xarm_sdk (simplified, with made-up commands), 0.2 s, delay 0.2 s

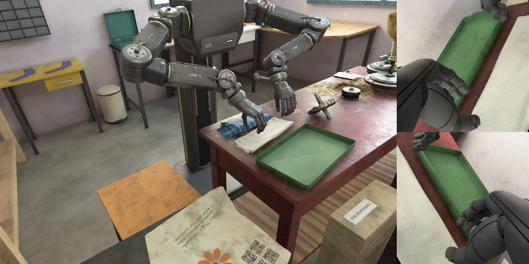R 481 -119 832, 7 2 -100, 83 55 6, 32, tips 13 17 104, 18 62 105, 3 62 106, -11 62 102, -23 64 92. L 455 48 832, 7 1 -100, -93 35 -6, 32, tips 12 -17 105, 18 -61 106, 3 -62 105, -10 -62 102, -23 -64 92. Base. Camera 1058 -676 1305, -74 42 -52, 53 84 -7
right.set_servo_cartesian([480.7, -119.2, 831.5, 176.4, 1.3, 123.5])
right.set_gripper_position(339)
right.move_thumb(12.6, 17.0, 104.3)
right.move_index(17.7, 62.0, 105.2)
right.move_middle(3.4, 61.5, 105.6)
right.move_ring(-10.7, 61.7, 101.9)
right.move_little(-23.3, 63.8, 91.6)
left.set_servo_cartesian([455.4, 48.2, 832.1, -176.5, 1.7, -110.5])
left.set_gripper_position(334)
left.move_thumb(12.5, -17.3, 104.5)
left.move_index(17.9, -61.4, 105.6)
left.move_middle(3.1, -61.7, 105.2)
left.move_ring(-10.2, -62.2, 101.9)
left.move_little(-23.3, -63.9, 92.2)
base.move(0.0, 0.0, 0.0)

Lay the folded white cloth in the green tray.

right.set_servo_cartesian([491.1, -117.3, 807.4, 179.1, 0.4, 117.0])
right.move_thumb(12.7, 17.3, 104.2)
right.move_index(17.6, 61.2, 105.3)
right.move_middle(3.4, 61.1, 105.5)
right.move_little(-23.3, 63.3, 91.6)
left.set_servo_cartesian([464.8, 50.0, 810.0, -178.8, 0.5, -100.7])
left.set_gripper_position(332)
left.move_thumb(12.6, -17.1, 104.6)
left.move_index(17.9, -61.5, 105.6)
left.move_little(-23.2, -64.1, 92.2)
base.move(0.0, 0.1, 0.0)
